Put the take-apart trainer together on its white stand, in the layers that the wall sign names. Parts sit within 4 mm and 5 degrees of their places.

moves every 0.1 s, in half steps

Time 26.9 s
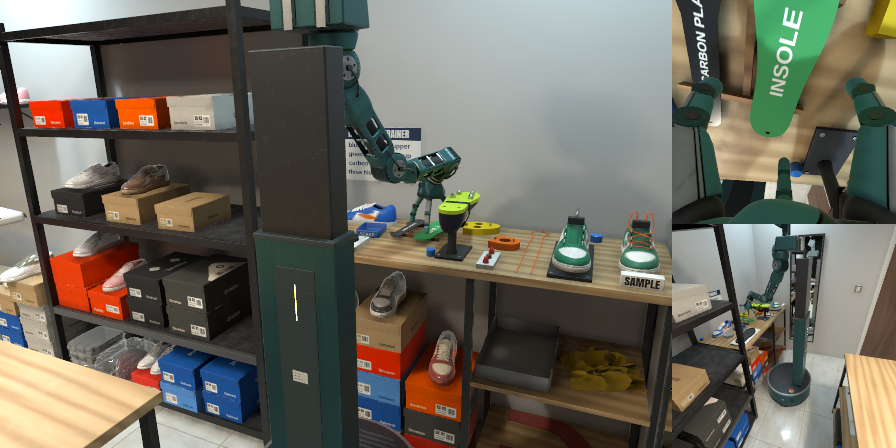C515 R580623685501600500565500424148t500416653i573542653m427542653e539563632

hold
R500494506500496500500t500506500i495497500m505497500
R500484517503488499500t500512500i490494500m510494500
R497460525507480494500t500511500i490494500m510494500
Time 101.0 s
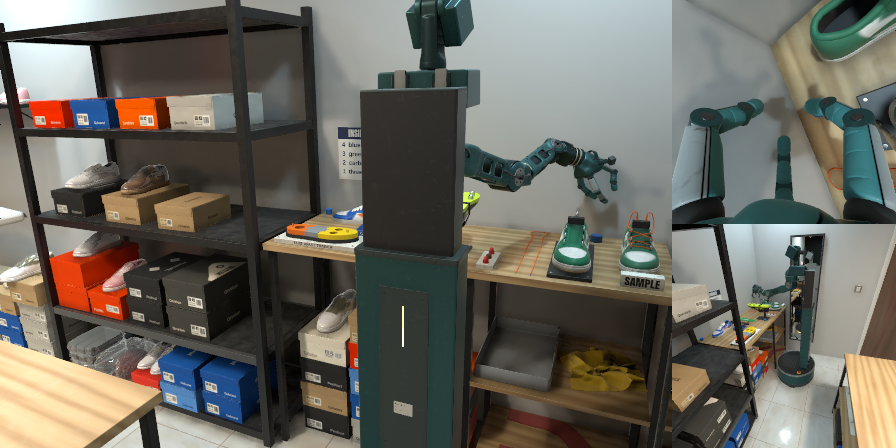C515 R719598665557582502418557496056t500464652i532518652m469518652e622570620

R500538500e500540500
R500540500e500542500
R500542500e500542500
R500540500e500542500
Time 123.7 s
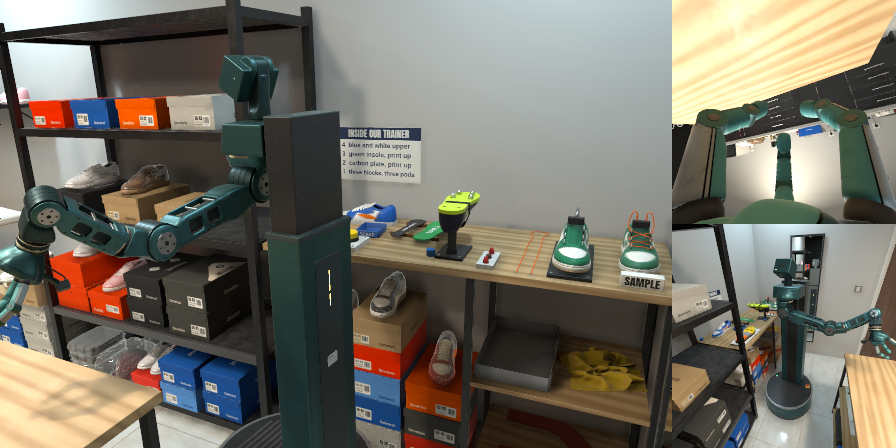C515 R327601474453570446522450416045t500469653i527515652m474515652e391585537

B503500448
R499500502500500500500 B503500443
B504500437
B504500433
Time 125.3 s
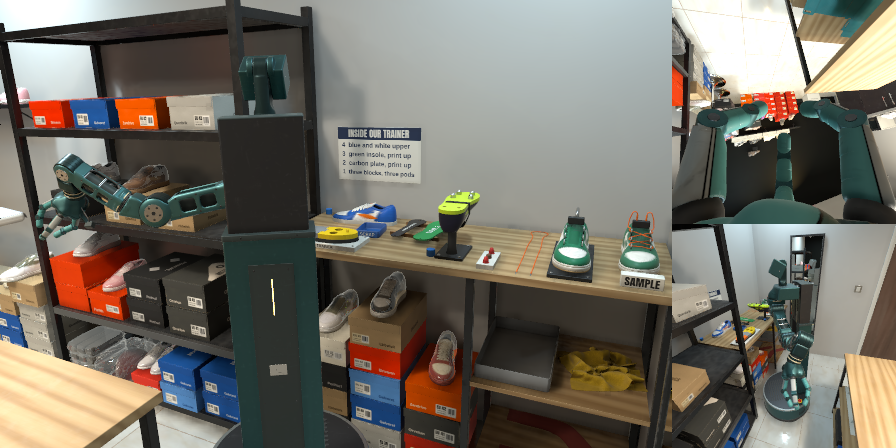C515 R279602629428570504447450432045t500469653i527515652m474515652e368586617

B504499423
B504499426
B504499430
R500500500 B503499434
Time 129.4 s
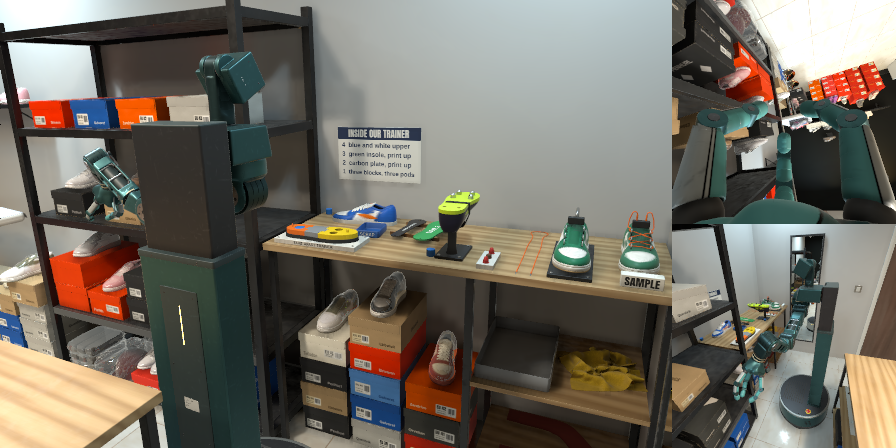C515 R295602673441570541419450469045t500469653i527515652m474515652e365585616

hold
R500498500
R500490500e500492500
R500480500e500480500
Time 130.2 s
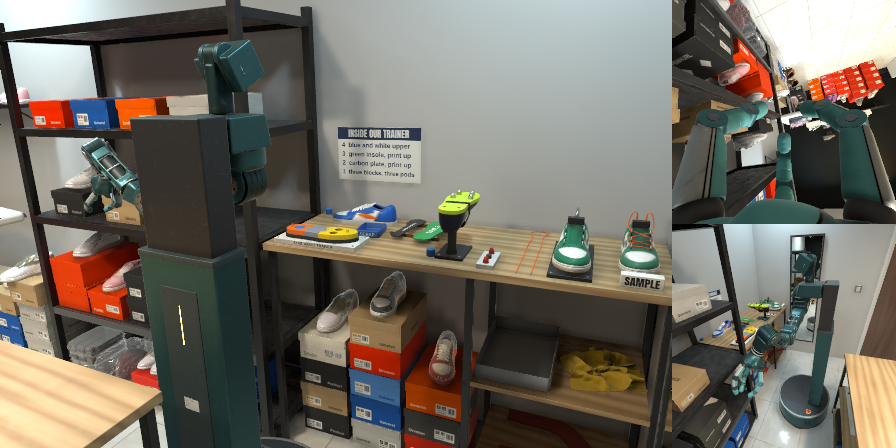C515 R295592673441569541419450469045t500469653i527515652m474515652e365577616

R502454501e500454500
R502458501e500458500
R500460500e500460500
R500462500e500462500
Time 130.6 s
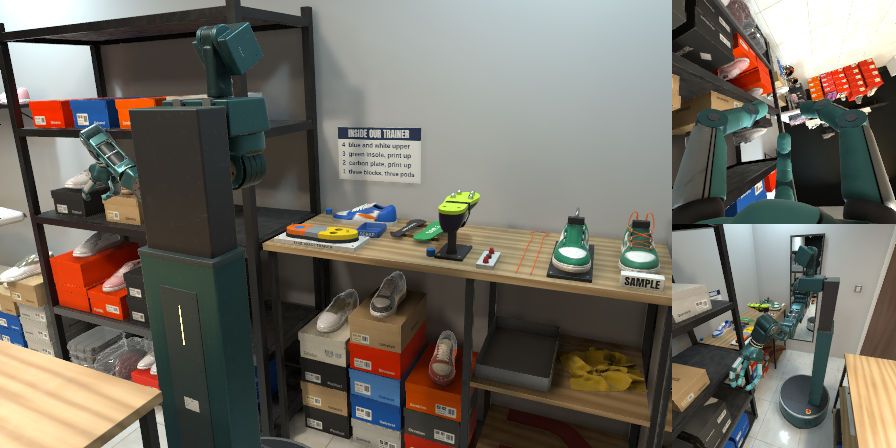C515 R295583673441570541419450469045t500469653i527515652m474515652e365567616

R500460500e500460500
R500460500e500460500
R500462500e500462500
R501464498e500464500
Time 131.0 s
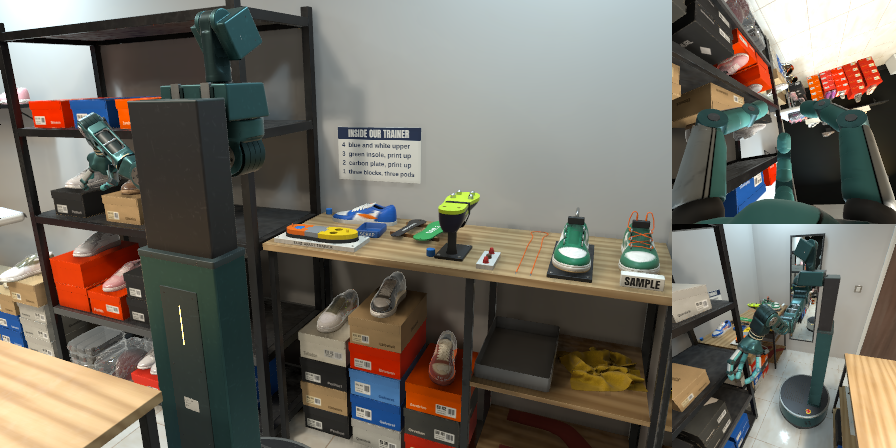C515 R295574673441570541419450469045t500469653i527515652m474515652e365558616

R500460500e503462499
R500458500e500458500
R502458501e500458500
R502456501e500458500
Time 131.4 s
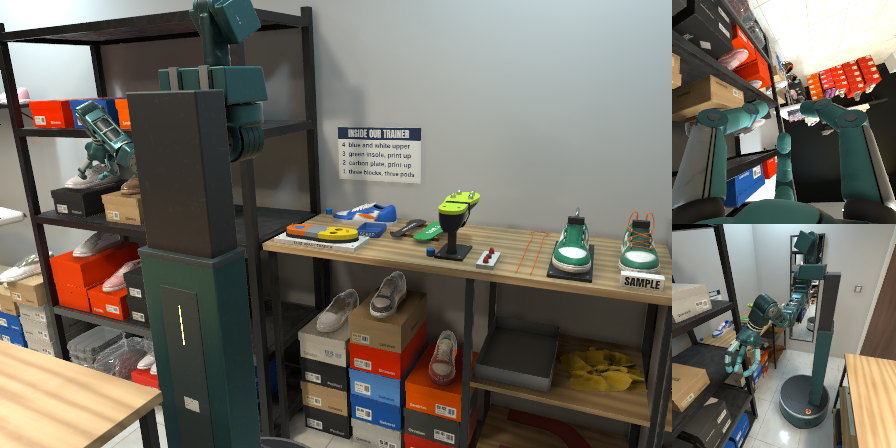C515 R295565673441570541419450469045t500469653i527515652m474515652e365549616

R500462500e500462500
R500466500e500464500
R501462498e500462500
R501456498e500458500
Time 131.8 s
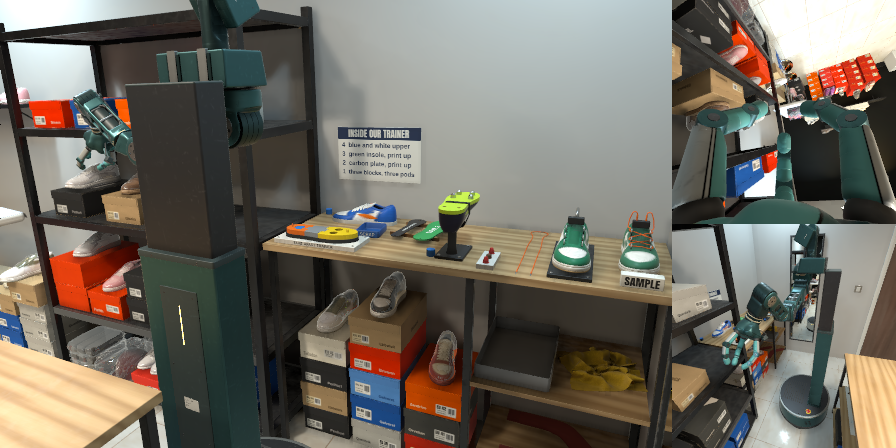C515 R295556673441570541419450469045t500469653i527515652m474515652e365541616

R500458500e500458500
R500466500e500464500
R500474500e503472499
R500486500e503484499
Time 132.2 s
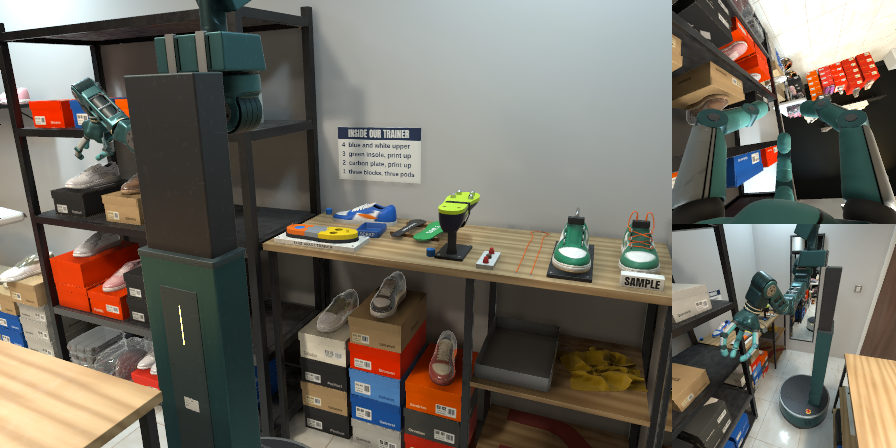C515 R295549673441570541419450469045t500469653i527515652m474515652e365533616

hold
hold
hold
hold
hold
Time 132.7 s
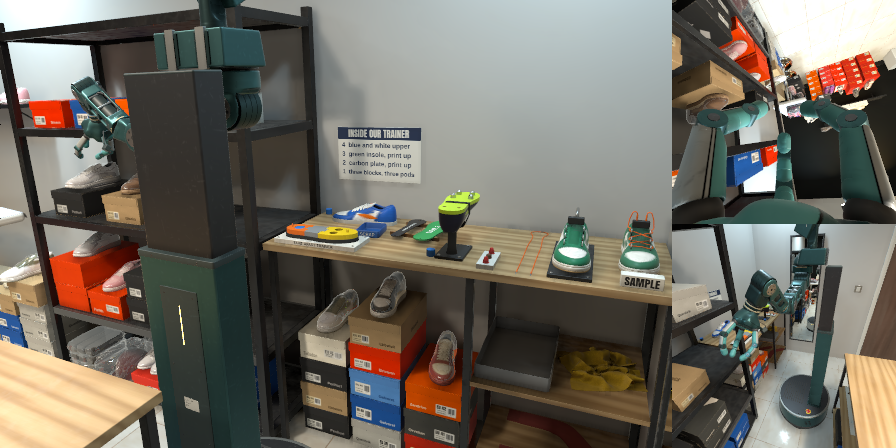C515 R295549673441570541419450469045t500469653i527515652m474515652e365532616

R512510502503502503500
R524524505509506505500
R544546508513510511500
R564562507513514516500
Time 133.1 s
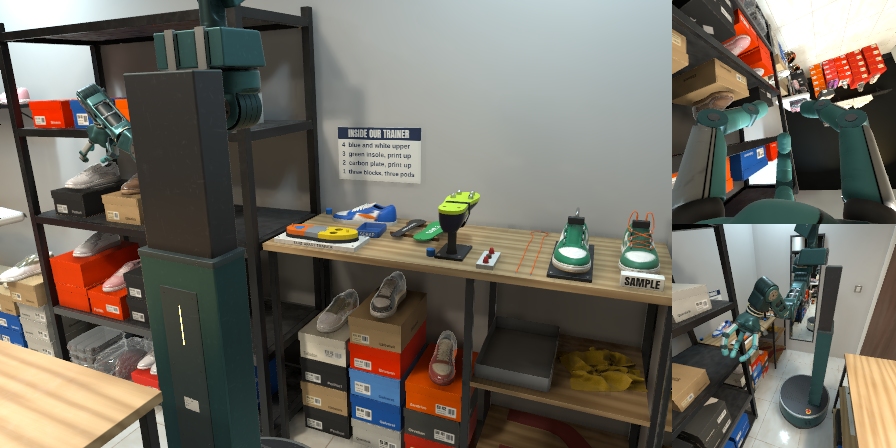C515 R300554674440564547420448470045t500469653i527515652m474515652e368544615

R582568504513518518500
R588566499512520520500
R592564494509520521500
R593560493505522519500
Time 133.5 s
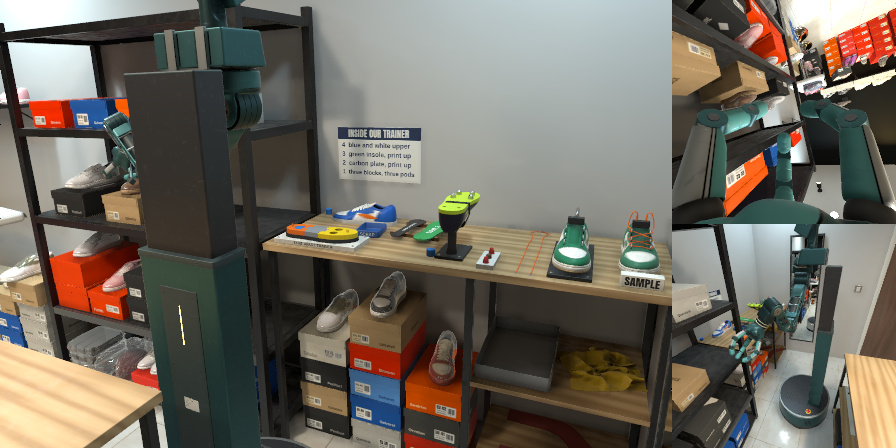C515 R319568674439551561425439476045t500469653i527515652m474515652e384571609

R593556493503524520500
R593554491501524520500
R594554489499524519500
R594552489497526520500
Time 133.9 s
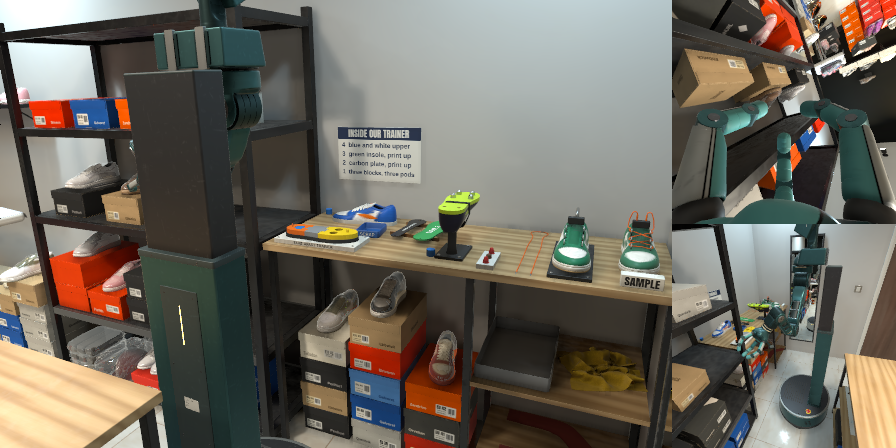C515 R339580673444541572432428488045t500469653i527515652m474515652e401586601

R596550490495526519500
R596548490495528518500
R596548490494528515500
R596548490492530514500
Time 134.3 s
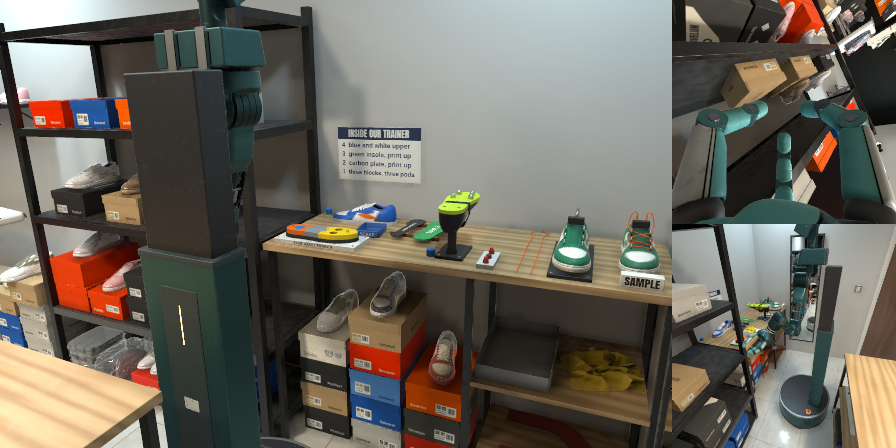C515 R358589671453537580440420502045t500469653i527515652m474515652e418595592

R596546490491530514500
R596546490491532512500
R596544490492532510500
R596542490492532510500
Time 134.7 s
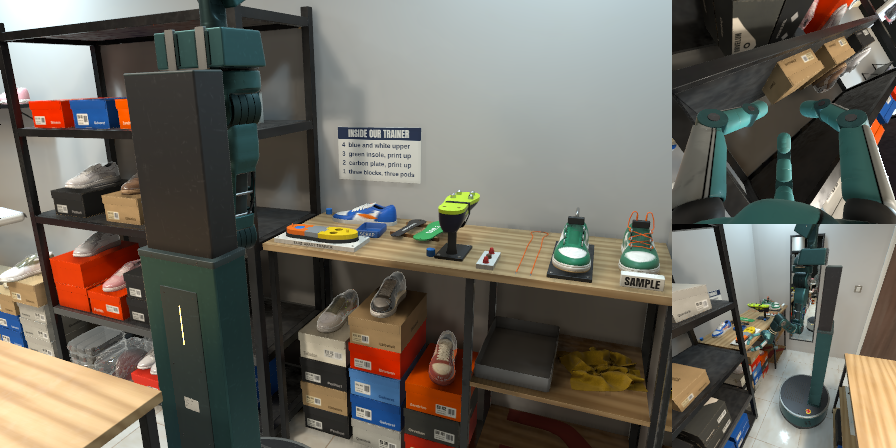C515 R382601668471539587452415522045t500469653i527515652m474515652e431598583

R597542488490534509500
R599542488488536508500
R599540488489536506500
R599536488489538506500
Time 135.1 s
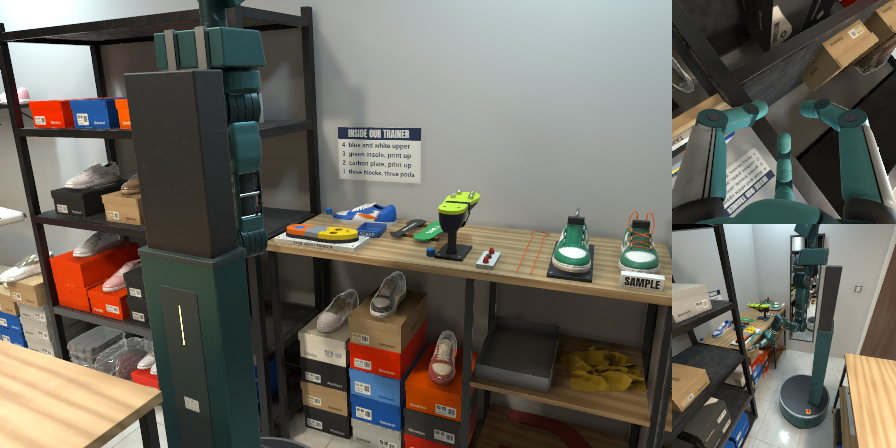C515 R405610666491544589466414539045t500469653i527515652m474515652e440599574

R599534488489540506500
R601532487490540509500
R601528487490542509500
R603522488490542509500
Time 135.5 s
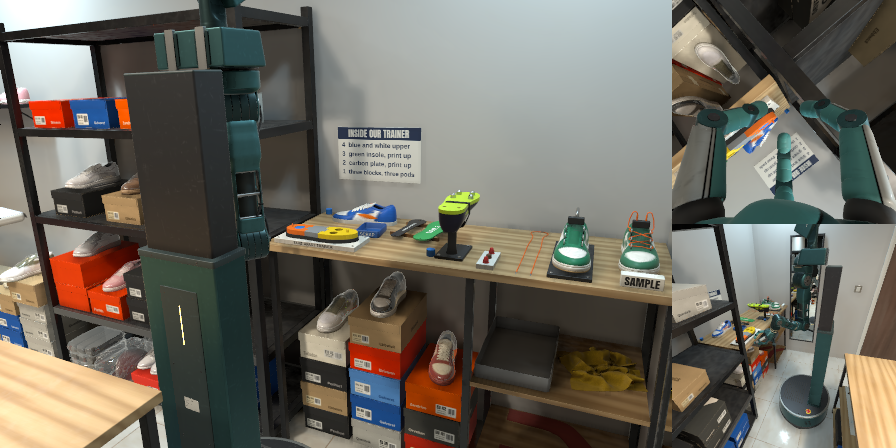C515 R428617663515551585486416553045t500469653i527515652m474515652e442598568

R603518488492544510500
R603514488493544512500
R606508487495544513500
R606504487497546514500
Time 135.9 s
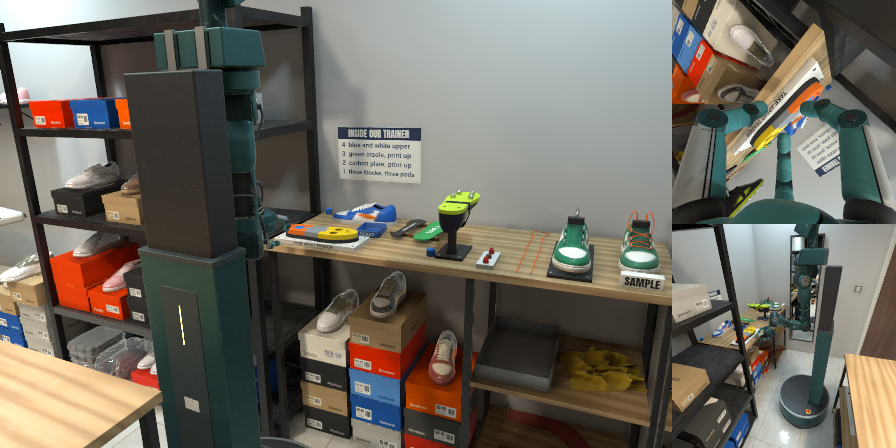C515 R451621659535558573512419558045t500469653i527515652m474515652e439598567

R606500485501546515500
R607496483505546515500
R606494481507548515500
R605492478511548515500
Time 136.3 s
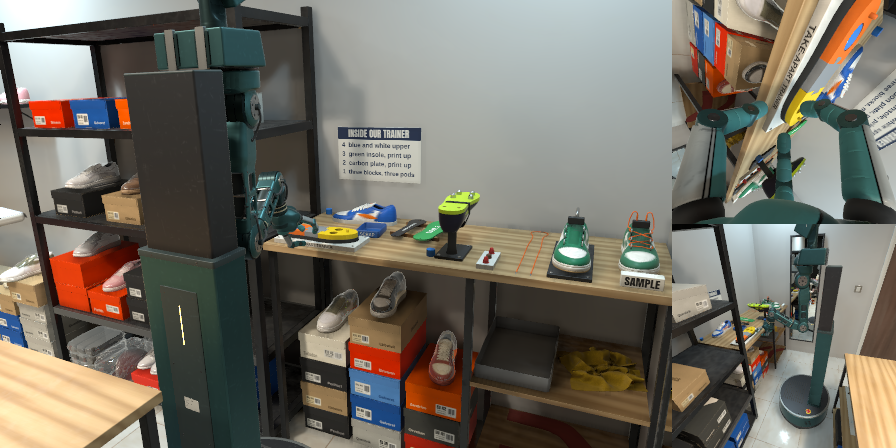C515 R475620655551562560541421546045t500469653i527515652m474515652e437599571

R604488475516548515500
R602486473518550513500
R604488473521554512500
R604490475525554512500
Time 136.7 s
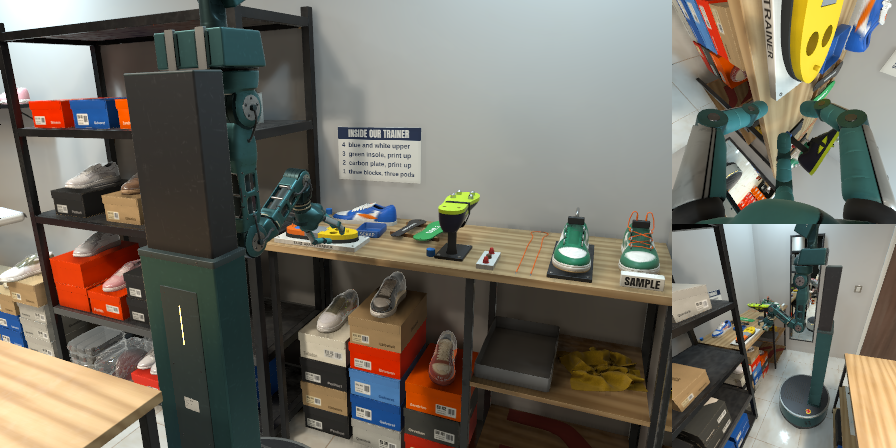C515 R498618649565561546562423515045t500469653i527515652m474515652e438599577

R603492477528554511500
R606494481529556509500
R606500487527556508500
R606506491527554508500
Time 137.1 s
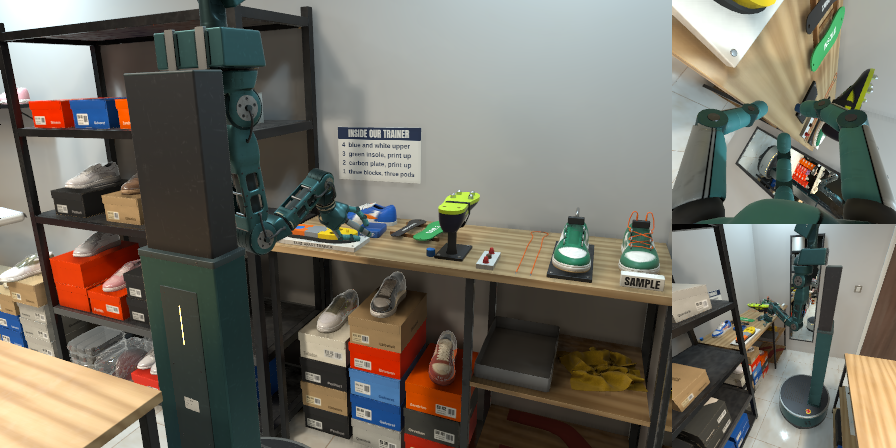C515 R522617644576558529565429472045t500469653i527515652m474515652e445598582

R607512496529554507500
R608516498530554505500
R606518502528554504500
R605518506528552506500
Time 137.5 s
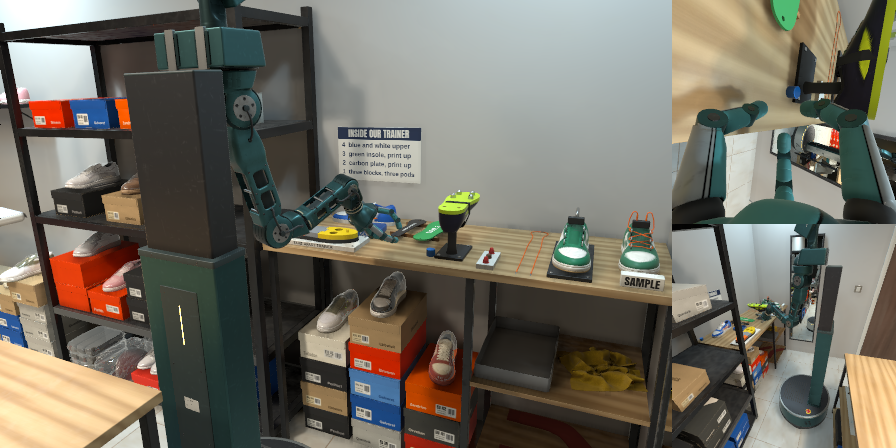C515 R545620643581558509548442434045t500469653i527515652m474515652e456596589

R599518506528548506500
R588516506526542504500
R562512505520532503500
R535506503512520502500
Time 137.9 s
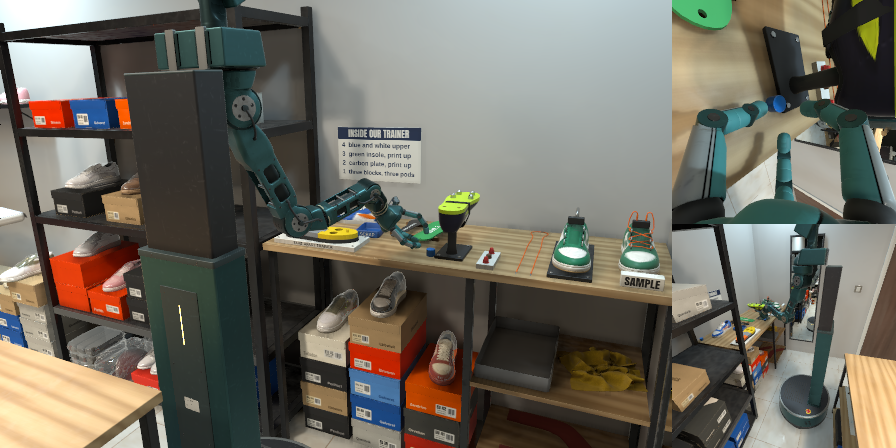C515 R564624643579561494525459413045t500469653i527515652m474515652e468591596

R515502501
hold
hold
hold
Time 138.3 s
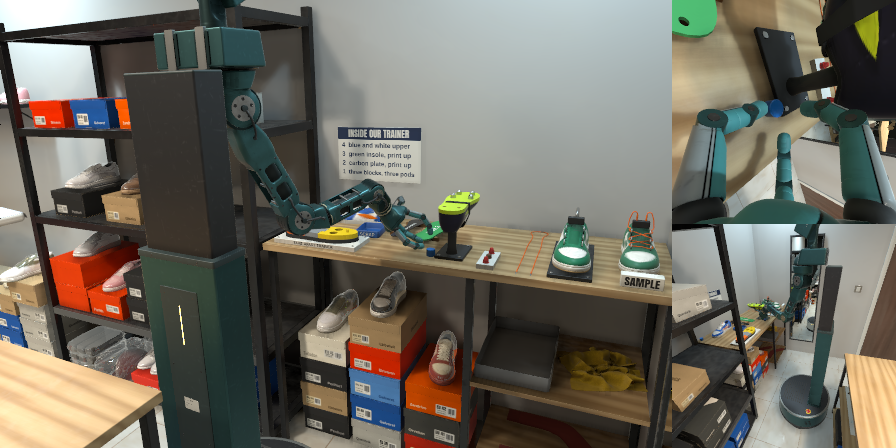C515 R566624643578562492522460411045t500469653i527515652m474515652e470590596

hold
R506504502
R510508502
R519514501
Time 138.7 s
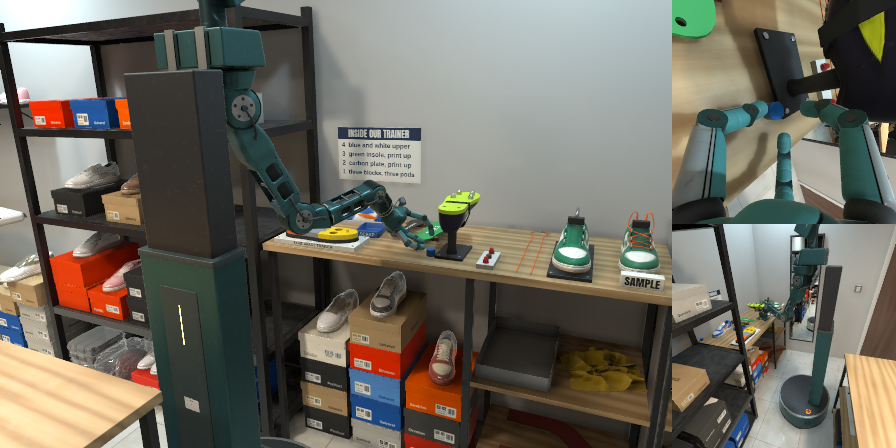C515 R568625643578562492522460411045t500469653i527515652m474515652e471590597

R523522500503500499500
R523522500
R522520498500500500500
R516512498
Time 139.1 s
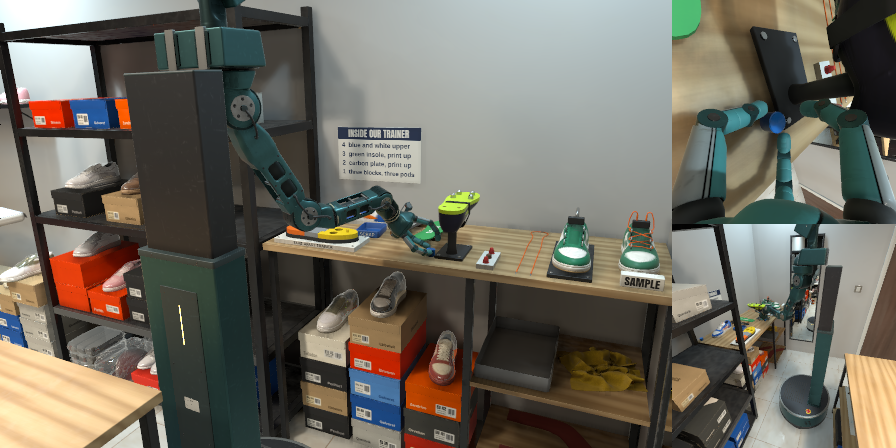C515 R573630643579561492522461411045t500469653i527515652m474515652e474588598

R509508499
hold
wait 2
Rt500506500i495497500m504498500
Rt500511500i491495500m509495500
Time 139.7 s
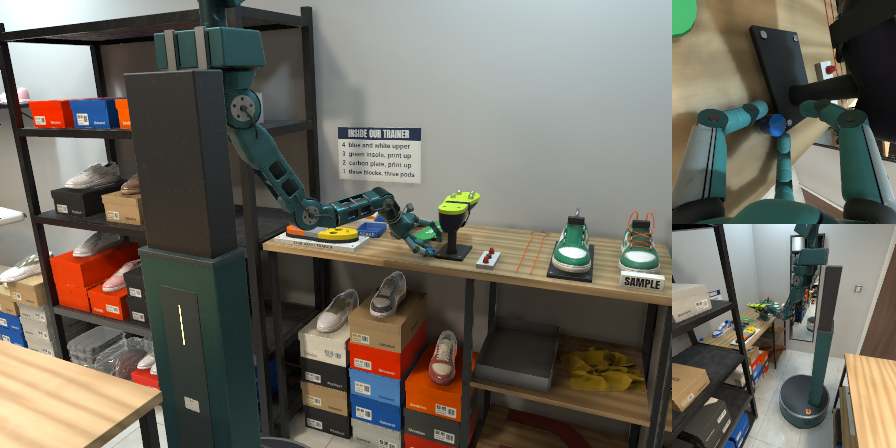C515 R574630643579561493522461411043t500470653i526515652m474515652e475587598

Rt500512500i490494500m510494500
Rt500502499i497498499m502499499
Rt500504497i496498497m506497497
Rt500507496i493496496m510494495
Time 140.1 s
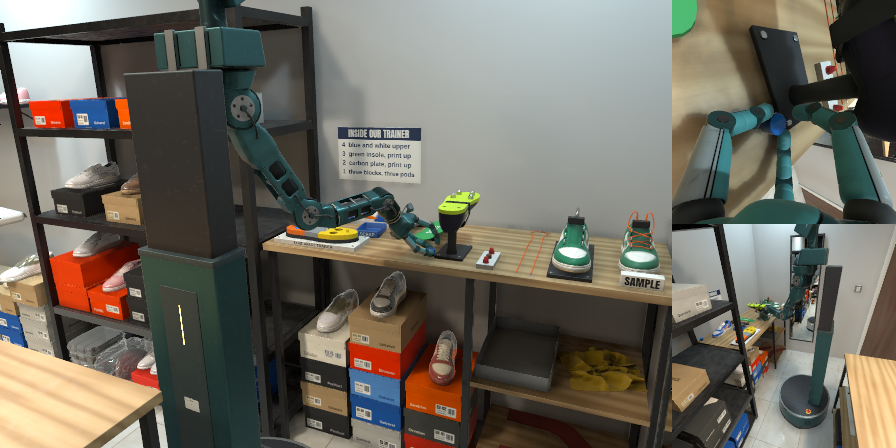C515 R574630643579561493522461411029t500477652i518510651m479512652e475587598

Ri493496496
Rt500508497i494497497m510494495
R500498500t500509497i497498499m510494496
R500492500
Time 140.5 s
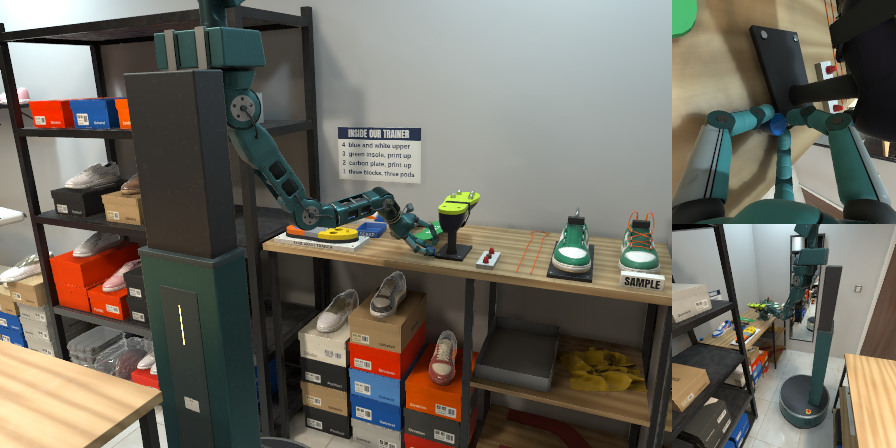C515 R574630643579561493522461411022t500478652i510506648m480512652e475587598

R494484504500498500500
R483474511502494501500
R459472523504486501500
R430478537506474502500
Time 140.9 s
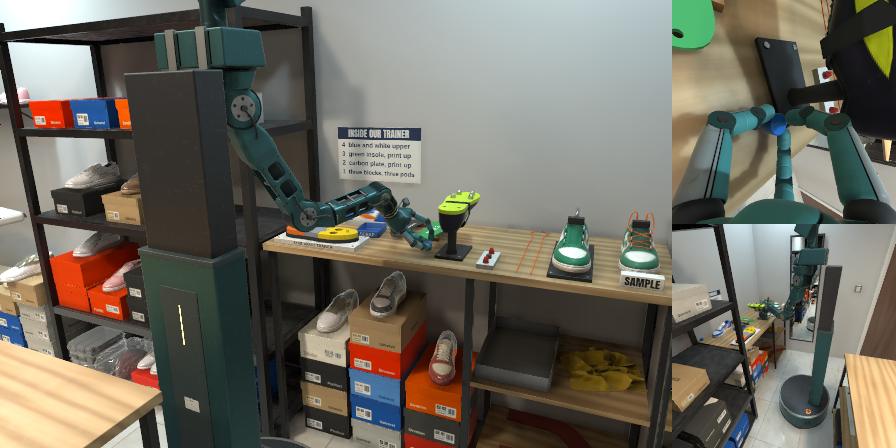C515 R569625646579562498527462412021t500478652i510506648m479512652e473589597

R412482546508464507500
R407480548511456511500
R409474549510450512500
R412468550510448514500
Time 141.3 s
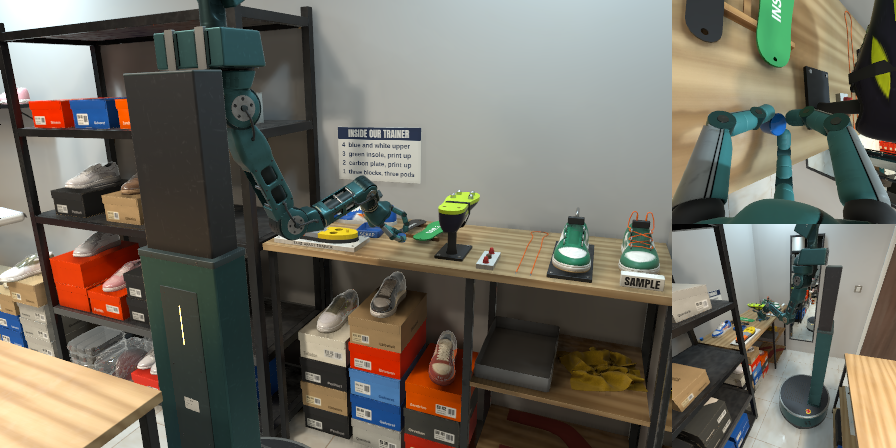C515 R552622655572565522552470420021t500478652i510506648m479512652e465593593

R412464550508452512500
R412466552504458506500
R408472555501464498500
R408476557500470494500
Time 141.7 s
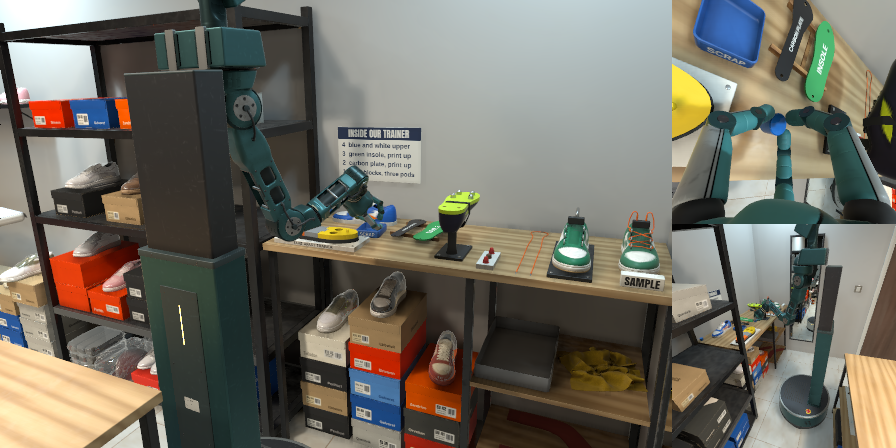C515 R529614669556567549579476444021t500478652i510506648m479512652e462594594

R406482554499474491500
R406490556496476488500
R411502554495480485500
R418516548496482483500
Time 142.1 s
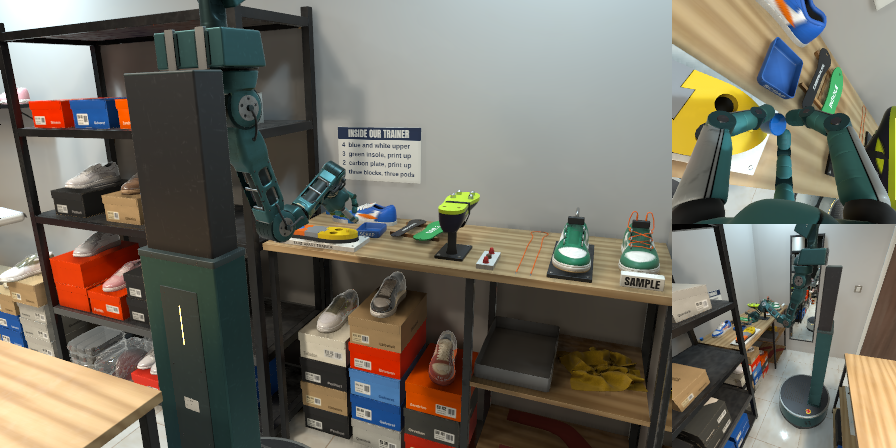C515 R509611681552564556585467459021t500478652i510506648m479512652e455595595

R437524536496486488500
R464528521498492493500
R486522510
hold
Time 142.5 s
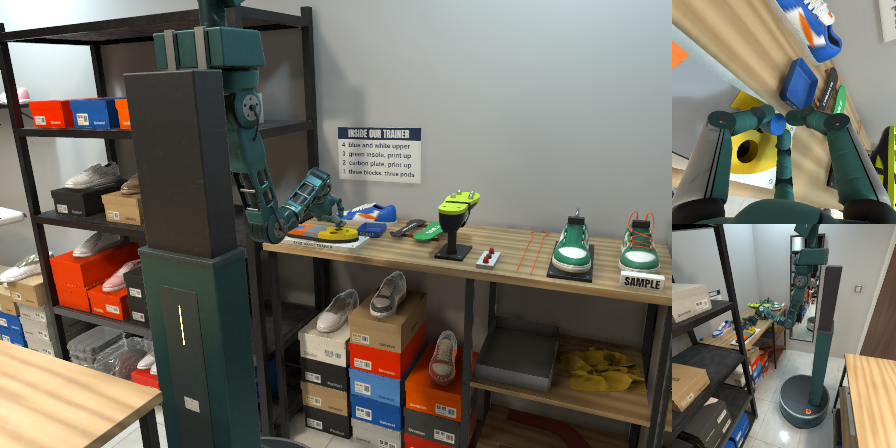C515 R500617687553561559585460465021t500478652i510506648m479512652e450596595

hold
hold
hold
R498502499
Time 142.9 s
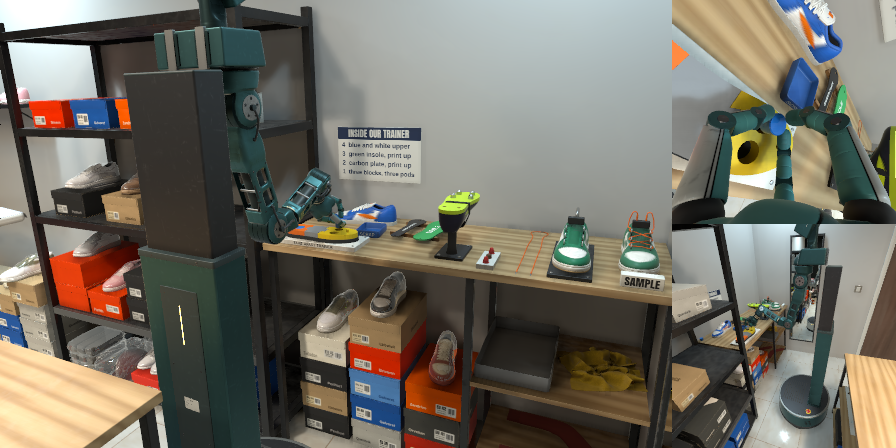C515 R500617687553561559585461465021t500478652i510506648m479512652e450596595

R498506499497500501500
R498506499t500507497m511494495
R498502499498500499500
R498504499
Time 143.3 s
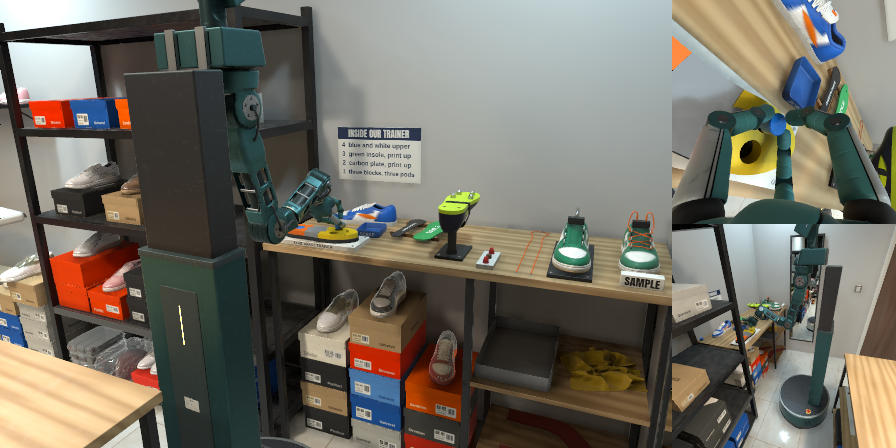C515 R499618687552562558585460466021t500478652i510506648m480512652e450596595

R500506500
R500508500
R500508500
R500510500
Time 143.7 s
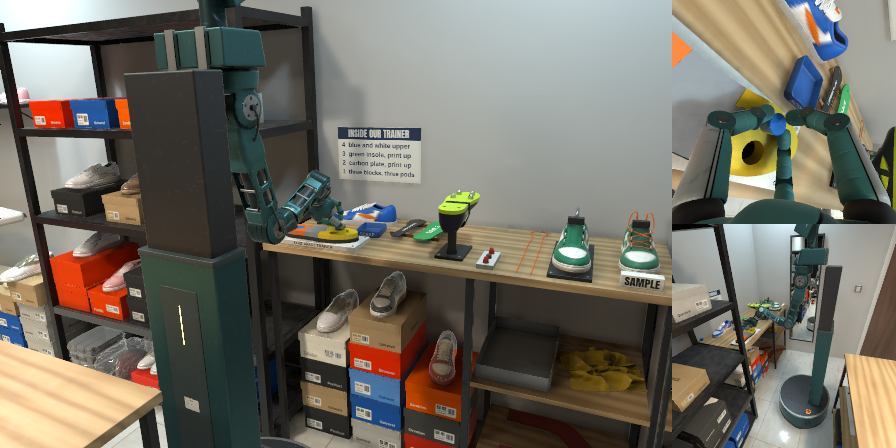C515 R499619687553562558585460466021t500478652i510506648m480512652e450596594

R500512500
R500508500
hold
R500500500
hold
Rt500506498m508496497
Rt500502499m503499499
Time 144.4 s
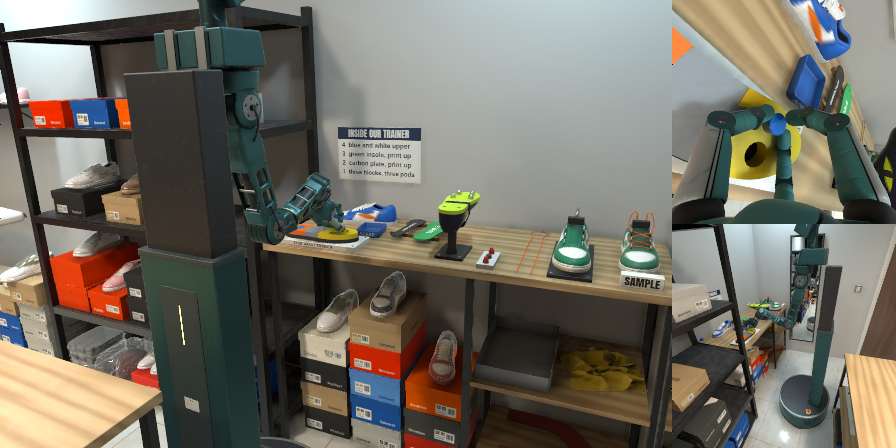C515 R499621687553562558585460466021t500478652i510506648m480512652e450596594

Rt500499500m499500500
Rt500499500i501501500m499501500
Rt500498500i502501500m499501500
Rt500497500i503502501m499501500
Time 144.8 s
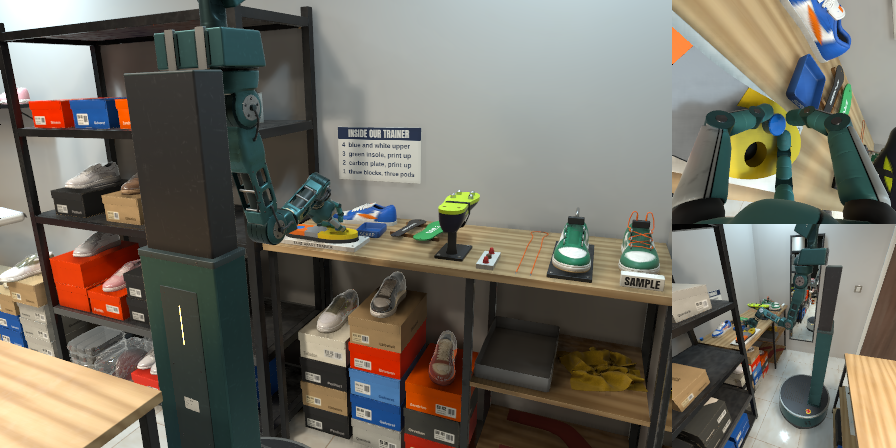C515 R499621687553562558585460466025t500476652i510506648m477513652e450596594

Rt500495500i507504502m497502500
Rt500494500i510506503m497502500
Rt500494501i510506503m498501500
Rt500495501i508504502
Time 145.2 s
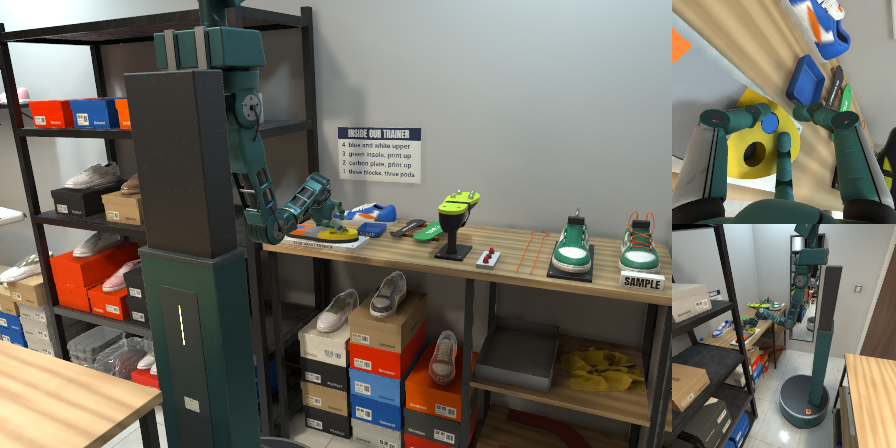C515 R499621687553562558585460466036t500473652i520511651m475515652e450596594

R500500500t500495501i505503502
R500492500
R499482502t500496501
R499484502t500500501
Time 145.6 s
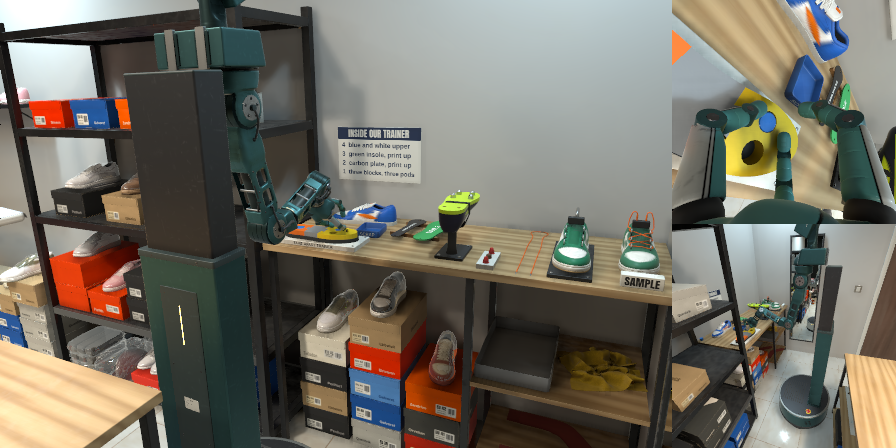C515 R499619687552562558585460466043t500468653i524514652m475515652e450596594

Rt500503500
hold
hold
R499486502499498502500t500499500i502501500m499501500
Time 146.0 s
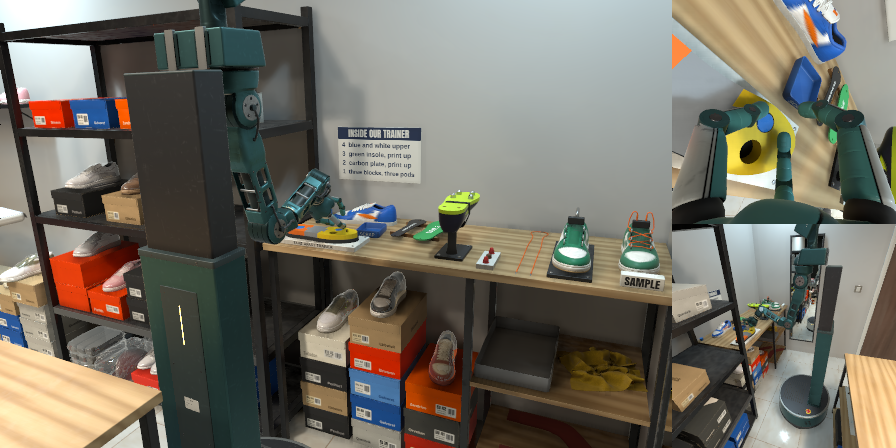C515 R499618687553562558585460466041t500471653i524514652m475515652e450596595

R493470508497492501500
R476454525495476502500i502501500
R458446544492460505500
R448448551488456504500
